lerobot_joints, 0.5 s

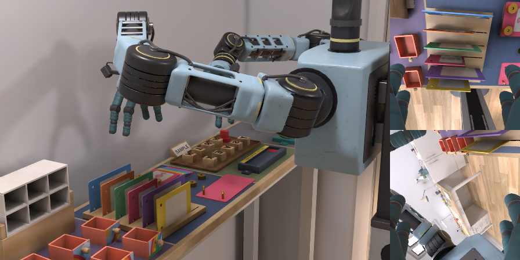R joints 87 54 -83 117 -40 51 -31, 371 7 1083, -22 87 -44, -33 -49 -80, 112, tips 19 -66 131, 19 66 131, -19 66 131, -19 -66 131. L joints 108 40 -93 95 -75 98 -35, 483 161 1056, 0 0 -100, 0 -100 0, 112, tips 19 66 131, 19 -66 131, -19 -66 131, -19 66 131. Torso joints 671. Base. Camera -336 1298 1455, 48 -83 -29, -87 -50 -1
{"right_j1.pos": 87.0, "right_j2.pos": 53.9, "right_j3.pos": -82.6, "right_j4.pos": 117.0, "right_j5.pos": -39.7, "right_j6.pos": 50.9, "right_j7.pos": -31.5, "right_grip.pos": 100, "right_thumb_x.pos": 18.6, "right_thumb_y.pos": -65.9, "right_thumb_z.pos": 131.1, "right_index_x.pos": 18.6, "right_index_y.pos": 65.9, "right_index_z.pos": 131.1, "right_middle_x.pos": -18.6, "right_middle_y.pos": 65.9, "right_middle_z.pos": 131.1, "right_ring_x.pos": -18.6, "right_ring_y.pos": -65.8, "right_ring_z.pos": 131.2, "left_j1.pos": 108.1, "left_j2.pos": 40.4, "left_j3.pos": -92.6, "left_j4.pos": 94.9, "left_j5.pos": -75.5, "left_j6.pos": 97.9, "left_j7.pos": -34.8, "left_grip.pos": 100, "left_thumb_x.pos": 18.6, "left_thumb_y.pos": 66.1, "left_thumb_z.pos": 131.0, "left_index_x.pos": 18.6, "left_index_y.pos": -66.1, "left_index_z.pos": 131.0, "left_middle_x.pos": -18.6, "left_middle_y.pos": -66.1, "left_middle_z.pos": 131.0, "left_ring_x.pos": -18.6, "left_ring_y.pos": 66.1, "left_ring_z.pos": 131.0, "t1.pos": 671.4, "forward.pos": 0.0, "left.pos": 0.0, "turn_left.pos": 0.0}

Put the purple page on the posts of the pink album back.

{"right_j1.pos": 85.4, "right_j2.pos": 55.7, "right_j3.pos": -72.6, "right_j4.pos": 121.0, "right_j5.pos": -62.4, "right_j6.pos": 65.6, "right_j7.pos": -31.6, "right_grip.pos": 100, "right_thumb_x.pos": 18.6, "right_thumb_y.pos": -65.8, "right_thumb_z.pos": 131.2, "right_index_x.pos": 18.6, "right_index_y.pos": 65.7, "right_index_z.pos": 131.2, "right_middle_x.pos": -18.6, "right_middle_y.pos": 65.7, "right_middle_z.pos": 131.2, "right_ring_x.pos": -18.6, "right_ring_y.pos": -65.7, "right_ring_z.pos": 131.2, "left_j1.pos": 108.5, "left_j2.pos": 40.2, "left_j3.pos": -92.6, "left_j4.pos": 94.6, "left_j5.pos": -75.2, "left_j6.pos": 98.2, "left_j7.pos": -34.9, "left_grip.pos": 100, "left_thumb_x.pos": 18.6, "left_thumb_y.pos": 66.1, "left_thumb_z.pos": 131.0, "left_index_x.pos": 18.6, "left_index_y.pos": -66.1, "left_index_z.pos": 131.0, "left_middle_x.pos": -18.6, "left_middle_y.pos": -66.1, "left_middle_z.pos": 131.0, "left_ring_x.pos": -18.6, "left_ring_y.pos": 66.1, "left_ring_z.pos": 131.0, "t1.pos": 668.0, "forward.pos": 0.0, "left.pos": 0.0, "turn_left.pos": 0.0}
